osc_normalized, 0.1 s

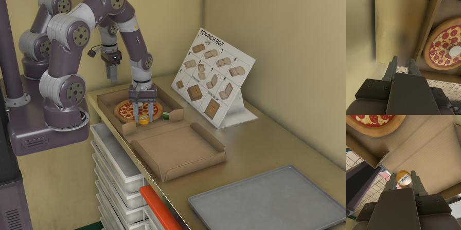R 358 -55 989, 0 -2 -100, 89 -45 1, 42. L 365 326 991, 0 -1 -100, 6 -100 1, 33. Base. Camera -143 -1357 1788, 37 79 -49, 90 -43 0

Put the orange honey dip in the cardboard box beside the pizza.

[-0.019, 0.165, -0.025, 0.007, -0.004, -0.050, 0.24, 0.000, 0.002, -0.001, 0.000, 0.000, 0.000, 0.30, 0.000, 0.000, 0.000]
